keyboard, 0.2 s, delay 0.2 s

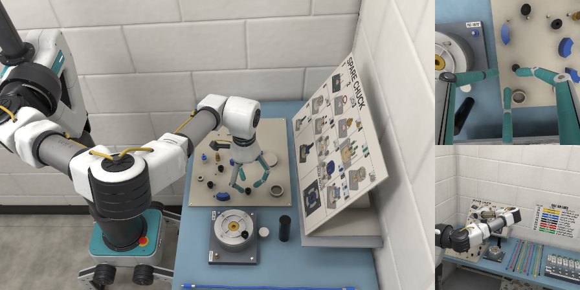R -5 990 681, 0 100 0, 61 1 79, 35, tips 0 -24 199, 20 12 199, -21 12 200. Base. Camera 1073, -7 76 64, 100 9 0

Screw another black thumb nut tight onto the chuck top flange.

> f6 w2 x1
